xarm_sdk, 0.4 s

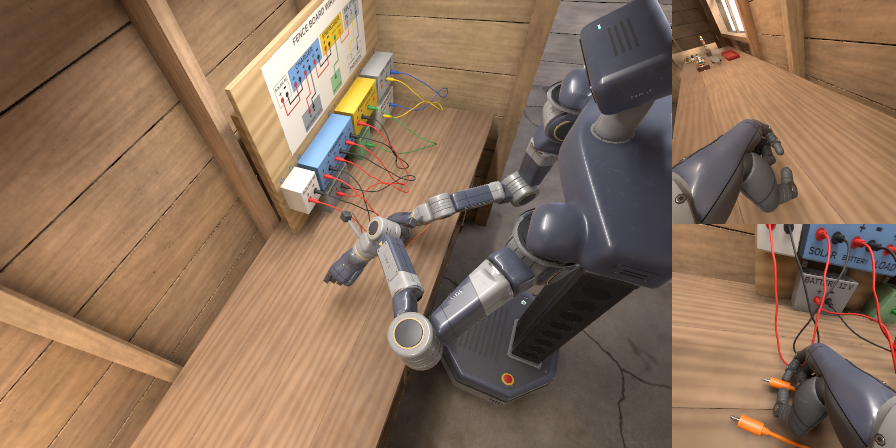R 463 59 10, 14 41 -90, 95 -33 0, 1, tips 18 34 106, 19 57 108, 6 44 64, -10 41 57, -21 41 52. L 554 279 114, 42 -13 -90, -30 -95 0, 10, tips 18 -29 106, 17 -65 108, 7 -43 74, -10 -40 66, -21 -39 59. Base. Camera 202 652 1047, 37 -46 -81, -89 -43 -16
right.set_servo_cartesian([462.9, 58.7, 9.5, 179.8, -25.9, 71.1])
right.set_gripper_position(10)
right.move_thumb(17.6, 34.4, 105.8)
right.move_index(18.6, 57.4, 107.8)
right.move_middle(6.5, 43.7, 64.4)
right.move_ring(-9.6, 40.9, 57.2)
right.move_little(-21.4, 40.7, 52.3)
left.set_servo_cartesian([553.6, 278.7, 114.0, 179.8, -26.0, -17.5])
left.set_gripper_position(90)
left.move_thumb(17.8, -29.0, 106.2)
left.move_index(17.5, -64.9, 107.8)
left.move_middle(6.7, -43.5, 74.5)
left.move_ring(-9.7, -40.4, 65.9)
left.move_little(-20.9, -38.8, 59.4)
base.move(0.0, 0.0, 0.0)

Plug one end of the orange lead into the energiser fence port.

right.set_servo_cartesian([463.3, 56.6, 81.8, 180.1, -26.0, 70.7])
right.set_gripper_position(0)
right.move_thumb(18.3, 38.1, 103.7)
right.move_index(19.4, 53.3, 105.5)
right.move_middle(6.5, 44.7, 62.8)
right.move_ring(-10.4, 42.6, 56.1)
right.move_little(-21.2, 41.1, 51.5)
left.set_servo_cartesian([553.5, 278.9, 113.9, 179.8, -26.0, -17.5])
left.set_gripper_position(92)
left.move_thumb(17.7, -29.3, 105.7)
left.move_index(17.4, -64.7, 107.8)
left.move_middle(6.7, -43.6, 74.7)
left.move_ring(-9.7, -40.3, 65.3)
left.move_little(-20.8, -38.7, 58.5)
base.move(0.0, 0.2, 0.0)
